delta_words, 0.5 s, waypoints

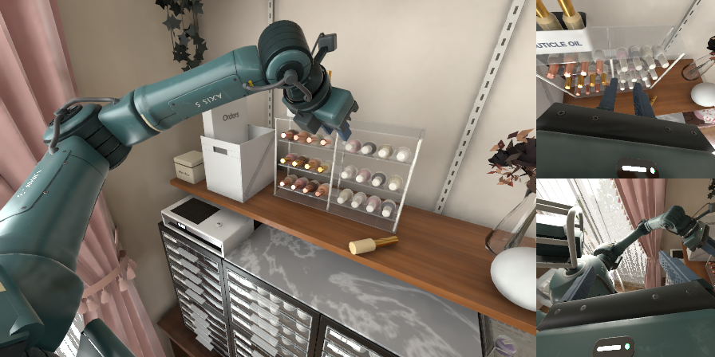R 237 -28 116, -97 18 19, 20 1 98, 110. L 133 133 463, 54 62 56, 66 11 -75, 28. Camera 371, 0 46 89, 100 0 0

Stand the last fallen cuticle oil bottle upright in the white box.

R right 0 L right 79 down 131 near 76 tipnear 12 cw 19 tipleft 25 open 7
